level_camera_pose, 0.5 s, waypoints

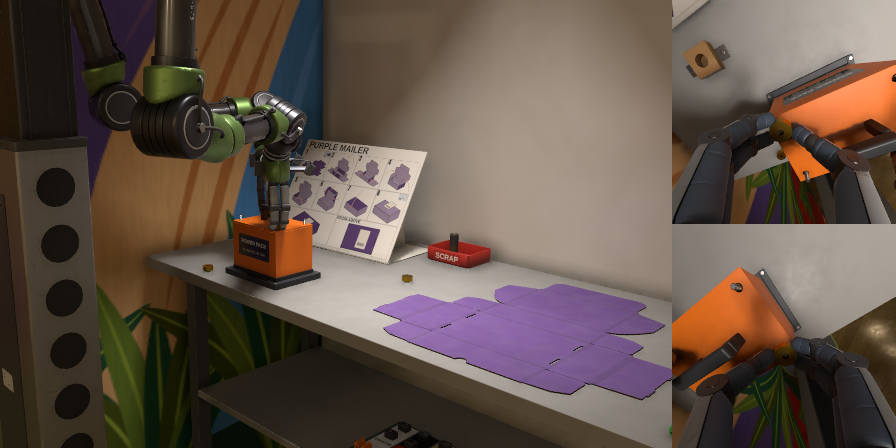R -127 339 1516, 0 100 -1, 27 0 -96, 18, tips 0 -18 145, 12 16 146, -12 17 147. L -157 341 1659, 0 100 1, 24 1 -97, 16, tips 0 16 145, 12 -18 147, -12 -17 146. Base. Camera 1285, 0 22 98, 100 -1 0
R468585629500600499527500404018t500500500i500500500m500500500 L461585665500600501524501403016t500500500i500500500m500500500 B500500500

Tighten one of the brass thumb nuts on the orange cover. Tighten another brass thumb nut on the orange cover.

R468585629501600500586499450030t500493500i500507500m500507500 L461585665500600500585500447030t500508501i500495500m500493500
